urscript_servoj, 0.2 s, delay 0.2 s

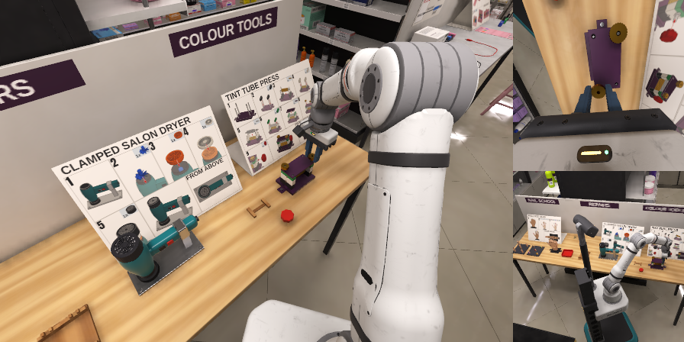R joints -14 33 94 0 53 48, 613 135 107, 1 0 -100, 56 83 0, 25. Torso joints 479. Base. Camera 0 170 669, 65 17 -74, 25 -97 0
servoj([-0.2405, 0.5768, 1.6411, -0.0048, 0.9176, 0.8431])
rq_move(196)
set_torso([0.479])
set_base([0.000, 0.000, 0.0000])

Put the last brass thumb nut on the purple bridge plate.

servoj([-0.2431, 0.5779, 1.6456, -0.0051, 0.9120, 0.8461])
rq_move(222)
